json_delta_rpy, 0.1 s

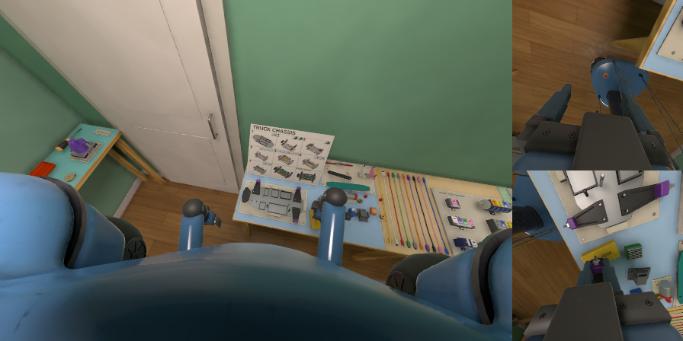R 345 -253 921, 0 -1 -100, 97 -23 0, 21. L 255 250 904, 0 0 -100, 0 -100 0, 94. Base. Camera 96 7 1727, 49 5 -87, 11 -99 0

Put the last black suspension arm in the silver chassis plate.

{"right": {"position": {"x": 0.1, "y": 27.1, "z": 0.4}, "rotation": {"roll": -0.1, "pitch": 0.1, "yaw": 8.6}, "grip": 0.00}}
